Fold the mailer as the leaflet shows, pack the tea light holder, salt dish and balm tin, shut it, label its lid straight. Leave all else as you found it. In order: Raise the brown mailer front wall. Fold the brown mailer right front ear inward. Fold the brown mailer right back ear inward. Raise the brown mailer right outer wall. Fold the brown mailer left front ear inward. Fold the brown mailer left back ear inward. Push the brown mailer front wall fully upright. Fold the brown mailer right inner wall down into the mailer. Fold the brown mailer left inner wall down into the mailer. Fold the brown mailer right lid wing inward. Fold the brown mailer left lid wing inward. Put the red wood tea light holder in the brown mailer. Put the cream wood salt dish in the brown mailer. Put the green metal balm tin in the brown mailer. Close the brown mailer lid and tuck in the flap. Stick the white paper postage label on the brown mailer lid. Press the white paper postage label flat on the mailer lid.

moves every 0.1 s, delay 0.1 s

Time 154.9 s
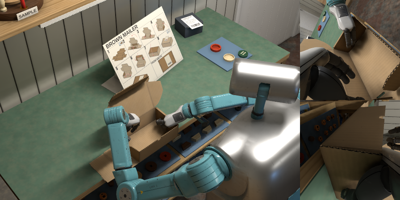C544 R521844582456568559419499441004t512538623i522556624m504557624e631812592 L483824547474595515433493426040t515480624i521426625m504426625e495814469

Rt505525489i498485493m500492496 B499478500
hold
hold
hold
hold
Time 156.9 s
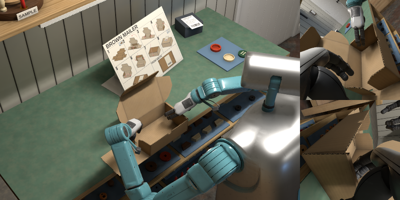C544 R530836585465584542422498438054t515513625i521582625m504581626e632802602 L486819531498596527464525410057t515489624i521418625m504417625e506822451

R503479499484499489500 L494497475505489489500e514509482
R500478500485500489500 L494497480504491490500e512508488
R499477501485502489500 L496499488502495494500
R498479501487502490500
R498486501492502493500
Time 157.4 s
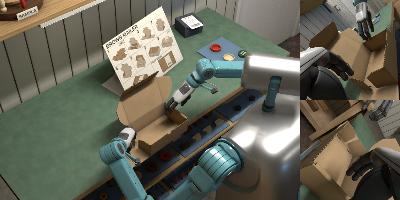C544 R531825584483597518421498439056t515511625i521582625m504582625e625793605 L484818522507594534480534408057t515489624i521418625m504417625e511825444

R496494498496501496500
R481498490494503495500
R464500482491504491500
R459506479491505490500
R465514482492504491500
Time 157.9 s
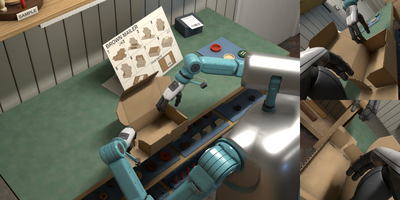C544 R519824577497600506417501444056t515511625i521582625m504582625e608790598 L484818522507594533480534408057t515489624i521418625m504417625e511825444

R481529490495503495500
R493540497
R499539500
R500532500
R500527500e502508496
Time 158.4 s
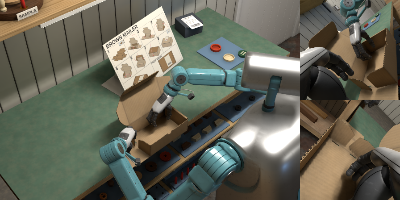C544 R514841574502600501416503446056t515511625i521582625m504583625e603796591 L484818522507594533480534408057t515489624i521418625m504417625e511825445

R500524500e501507496
R500514501
hold
hold
hold
hold
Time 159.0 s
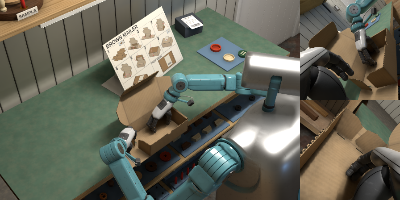C544 R514847574501600501416502446056t515511625i521582625m504582625e603798590 L484818522507594533480534408057t515489624i521418625m504417625e511825444

L500499500
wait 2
Ri500501500
hold
R501503500
R501506500
R501508500i499502500m500501501
R502511500
R502513501 L499501501
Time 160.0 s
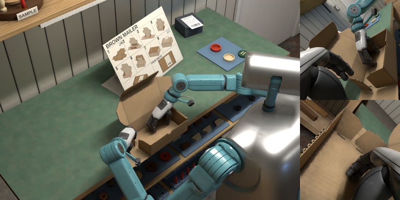C544 R514847574500600501416501446055t515511625i521581625m504581625e603799590 L484818522507594533480534408057t515489624i521418625m504417625e511825444

R503515501m501503501
hold
R504516501i500504501
Rt501501500
Rm501503501
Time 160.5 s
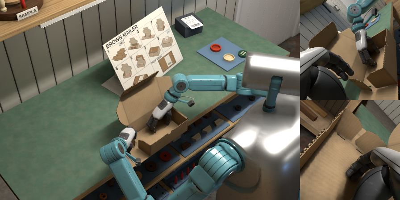C544 R514847574500600500416500446055t515511624i521581625m504582625e604799590 L484818522507594533480534408057t515489624i521418625m504417625e511825445

Rm500503501
Ri500504500m500503501 L499500502501498500500t500497500i500503500m500503500
R503517501 L500499507504493501500t500491500i500508500m500509500
L501498513506487502500t500488500i500512500m500512500
Ri500505500 L502497517508483502500t500489500i500512500m500512500
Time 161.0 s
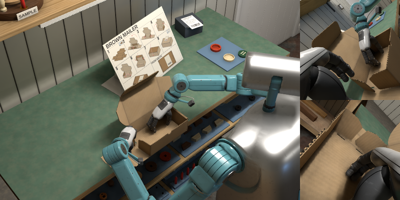C544 R514847574500600500416500446055t515511624i521581625m504582625e604799590 L485817525502592538488538408042t515482624i521425625m504425625e514827445

Rm500504501 L502498518509482502500t500490500i500511500m500512500
Ri500505501 L503498517508482502500t500490500i500511500m500512500
Rt501500500 L503498517508483502500t500490500i500504500m500506500e529516513
L503498518509483502500t500496500i500505500m500505500
L502498518509483503500t500496500
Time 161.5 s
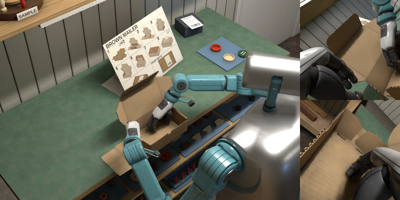C544 R514847574499600500416500446055t515512624i521582625m504582625e604799590 L486815535484585550515552416014t515468625i521438625m504439626e529835451

L502498518508483503500t500497499m500503499e527511510
L502498518508482502500t501489497i499507498m500504498e522507505
L502499518508482502500t500499500i500501500m500500499e522506505
Ri500506500 L503498518509483503500m500499501e524506510
L503498518509483503500m500498501e527506514
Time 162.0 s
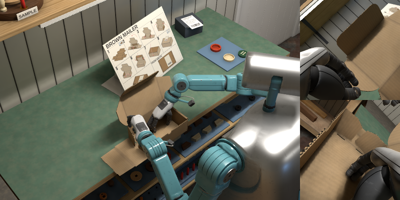C544 R514847574499600500416499446056t515512624i521582626m504583625e604799591 L487813544463576554537565434006t515464624i521443625m504442625e542840456

L501498518508483503500e529504518
L499499517508483502500i500499500e530502521
Rt502500501m499503502 L495501516507484502500e525500520
L485505512504490502500e499500508
L474509508501498501500e468498492
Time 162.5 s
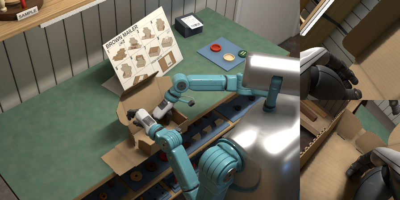C544 R514847574499600500416500446056t515512624i521583625m504583625e604799590 L485813552446567551549574455009t515465624i521441625m504441625e552840465

Rt502499500 L467511505500507500500e444494475
R503517501501500497500 L466511505500514500500e437486467
L469512509500518500500e437479467
L472514514500520500500e439473473
Ri500504500 L477516518500520500500e442467480
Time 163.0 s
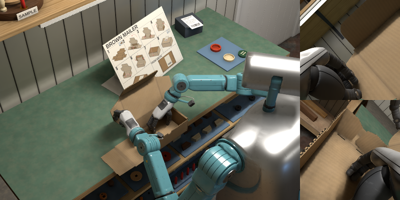C544 R514847574499600501416500446056t515511624i521583625m504582625e604799591 L470818556459567562536575444009t515465624i521441625m504442625e522832450

L481516520500519499500e446463487
L487512515500513499500
hold
Ri500504500 L505496494500496500500
L515488482500487500500i500499501
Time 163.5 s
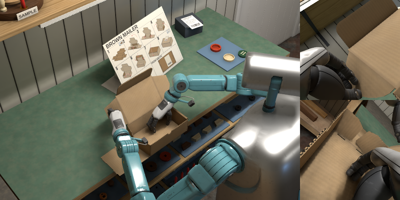C544 R514847574499600501416500445056t515511624i521583625m504582625e604799591 L466821561470566568527575440009t515465624i521442625m504441625e509824447

L525483473499483500500
Ri500503501 L531480469499483500500
L535479468500487500500
L535481471500492500500
Rt502500501i501503500m499505501 L522489483
